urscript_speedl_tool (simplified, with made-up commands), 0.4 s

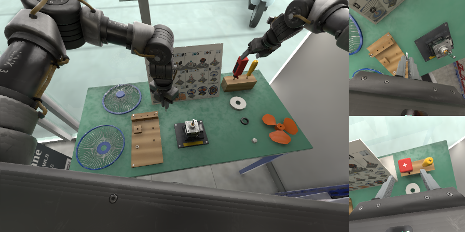R 373 437 620, -7 88 46, 99 0 15, 70. L -41 518 382, 0 100 0, 81 0 -59, 8. Camera 697, 0 85 53, 100 0 0

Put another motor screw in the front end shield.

right: speedl(in_tool([0.000, 0.000, 0.000, 0.00, 0.00, 0.00]), a=5)
right: rq_move(94)
left: speedl(in_tool([0.089, 0.205, -0.069, 0.00, 0.00, 0.00]), a=5)
left: rq_move(255)
